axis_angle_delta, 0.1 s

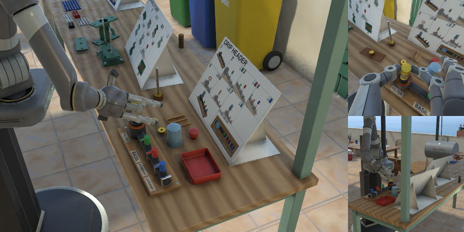R 488 -89 151, 54 61 -57, 77 -64 5, 21, tips 0 -24 175, 30 95 177, 0 20 178, -30 95 176. Base. Camera 584 -1206 942, 3 80 -60, 100 -5 -1

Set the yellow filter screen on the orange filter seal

position: 0.2 0.2 -1.2; gripper: 0.6; thumb: 0.0 1.7 -0.7; index: 0.0 0.0 0.0; middle: 0.0 -2.6 -1.1; ring: 0.0 0.0 0.0
base: 0.0 0.0 0.0
